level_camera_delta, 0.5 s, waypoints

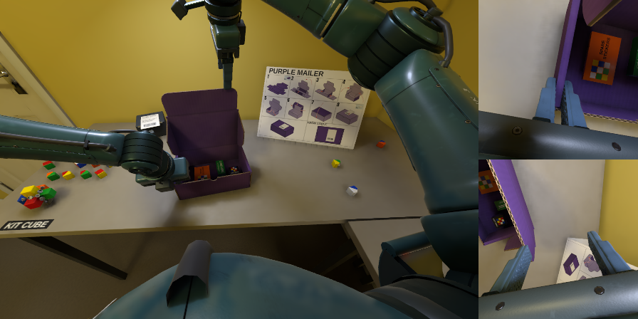R -40 128 472, -6 94 34, -22 -35 91, 75. L -190 375 302, -9 90 42, 98 0 20, 9. Base. Head -13 43. Camera 445, 0 69 73, 100 0 0

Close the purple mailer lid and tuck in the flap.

R510526461499500499501 L500504499499501500491 B500500500
